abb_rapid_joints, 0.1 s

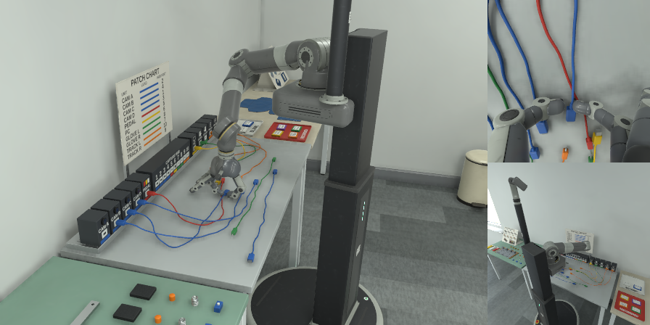R joints 22 100 53 128 -151 90 79, 321 197 7, 8 -10 -99, 98 19 6, 12, tips 0 -19 157, 30 125 157, 0 17 160, -30 125 157. Torso joints 949. Base. Camera -506 1521 820, 45 -80 -40, -87 -50 1
MoveAbsJ [22.1,99.6,52.7,127.9,-150.9,90.0,78.6], vmax, fine, tool0;
g_MoveTo 12.2;
Set_thumb [0.0,-18.7,157.4];
Set_index [30.3,124.7,157.0];
Set_middle [0.0,16.8,159.9];
Set_ring [-30.3,124.8,156.9];
Set_torso [948.9];
Set_base [0.0,0.0,0.0];

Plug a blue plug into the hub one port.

MoveAbsJ [22.0,99.9,52.6,127.3,-150.7,89.6,78.4], vmax, fine, tool0;
Set_thumb [0.0,-18.8,157.5];
Set_index [30.3,124.1,156.9];
Set_middle [0.0,16.9,160.0];
Set_ring [-30.3,125.1,156.4];
